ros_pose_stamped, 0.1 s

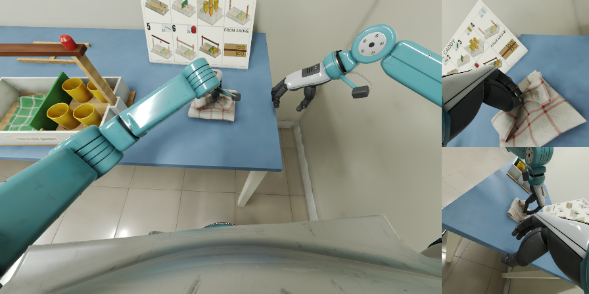R 492 -240 82, 0 0 -100, 35 94 0, 51, tips 15 14 125, 21 79 126, 4 79 125. L 594 -23 35, 13 -1 -99, -97 18 -13, 1, tips 16 -40 123, 21 -55 125, 4 -56 124. Base. Camera 146 -5 489, 47 -4 -88, -8 -100 0
right_pose: {position: {x: 0.4916, y: -0.2399, z: 0.0819}, orientation: {x: -0.177, y: -0.984, z: 0.001, w: 0.002}}
right_gripper: {position: 0.0506}
right_thumb: {thumb_x: 0.0149, thumb_y: 0.0138, thumb_z: 0.1248}
right_index: {index_x: 0.0209, index_y: 0.0794, index_z: 0.1256}
right_middle: {middle_x: 0.0043, middle_y: 0.0794, middle_z: 0.1254}
left_pose: {position: {x: 0.5939, y: -0.0232, z: 0.0353}, orientation: {x: -0.637, y: 0.768, z: -0.047, w: 0.045}}
left_gripper: {position: 0.0006}
left_thumb: {thumb_x: 0.0160, thumb_y: -0.0400, thumb_z: 0.1229}
left_index: {index_x: 0.0206, index_y: -0.0553, index_z: 0.1249}
left_middle: {middle_x: 0.0039, middle_y: -0.0558, middle_z: 0.1243}
base: {forward: 0.0000, left: 0.0000, turn_left: 0.000}

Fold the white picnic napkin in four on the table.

right_pose: {position: {x: 0.4919, y: -0.2399, z: 0.0816}, orientation: {x: -0.177, y: -0.984, z: 0.001, w: 0.002}}
right_gripper: {position: 0.0500}
right_thumb: {thumb_x: 0.0150, thumb_y: 0.0139, thumb_z: 0.1248}
right_index: {index_x: 0.0208, index_y: 0.0793, index_z: 0.1253}
right_middle: {middle_x: 0.0043, middle_y: 0.0793, middle_z: 0.1254}
left_pose: {position: {x: 0.5970, y: -0.0234, z: 0.0314}, orientation: {x: -0.637, y: 0.768, z: -0.050, w: 0.048}}
left_thumb: {thumb_x: 0.0171, thumb_y: -0.0511, thumb_z: 0.1188}
left_index: {index_x: 0.0201, index_y: -0.0465, index_z: 0.1216}
left_middle: {middle_x: 0.0041, middle_y: -0.0534, middle_z: 0.1231}
base: {forward: 0.0000, left: 0.0001, turn_left: 0.000}
